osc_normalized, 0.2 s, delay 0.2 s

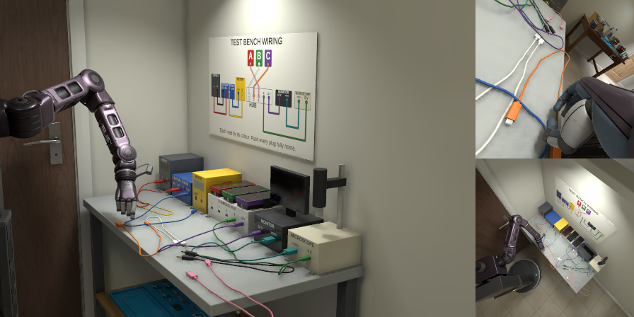R 116 -449 27, 0 0 -100, -100 2 0, 6, tips 14 26 90, 15 53 92, 5 36 63, -8 34 55, -18 32 50. Base. Camera -1514 -351 523, 95 -25 -19, -26 -97 0

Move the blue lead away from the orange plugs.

[0.005, -0.003, -0.069, 0.000, -0.009, -0.016, 0.86, 0.000, 0.000, 0.000, 0.000, 0.000, 0.000, 0.000, 0.000, 0.000, 0.000, 0.000, 0.000, 0.000, 0.000, 0.000, 0.000, 0.000, 0.000]
